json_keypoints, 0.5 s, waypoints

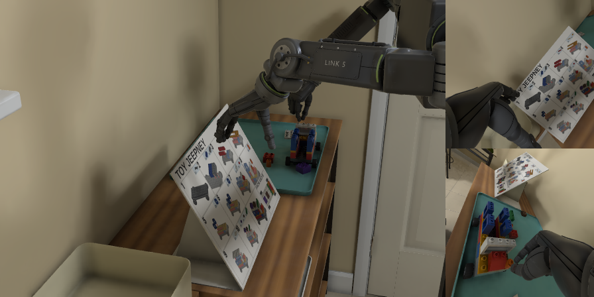R 326 -458 887, 0 1 -100, 77 63 0, 0, tips 13 32 104, 13 47 106, 5 37 63, -9 33 56, -18 33 50. L 483 258 1119, 0 0 -100, -91 42 0, 81, tips 13 10 103, 18 -89 104, 3 -90 105, -11 -90 102, -24 -88 86. Base. Camera 465 1296 1570, 6 -91 -41, -100 -6 -1
{"right": {"points": [326.4, -459.2, 1006.9, 318.3, -464.8, 886.9, 333.8, -452.1, 886.9], "thumb": [12.8, 31.6, 104.4], "index": [13.4, 47.1, 105.6], "middle": [5.1, 36.7, 62.8], "ring": [-8.6, 33.4, 55.7], "little": [-17.6, 32.5, 50.3]}, "left": {"points": [482.8, 257.8, 1238.7, 437.2, 279.2, 1118.8, 528.3, 236.5, 1118.7], "thumb": [12.7, 10.4, 103.3], "index": [17.7, -89.0, 104.2], "middle": [3.3, -89.6, 105.2], "ring": [-10.5, -90.1, 102.1], "little": [-23.6, -87.9, 85.7]}, "base": [0.0, 0.0, 0.000]}

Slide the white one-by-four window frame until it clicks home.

{"right": {"points": [322.2, -446.4, 1030.3, 312.3, -451.0, 910.4, 330.5, -442.7, 910.2], "thumb": [12.9, 31.7, 104.4], "index": [13.9, 47.4, 105.3], "middle": [5.0, 35.9, 62.2], "ring": [-8.8, 33.5, 55.6], "little": [-18.1, 32.5, 50.4]}, "left": {"points": [482.9, 257.7, 1238.6, 437.4, 279.1, 1118.7, 528.5, 236.4, 1118.6]}, "base": [0.1, 0.0, -0.001]}
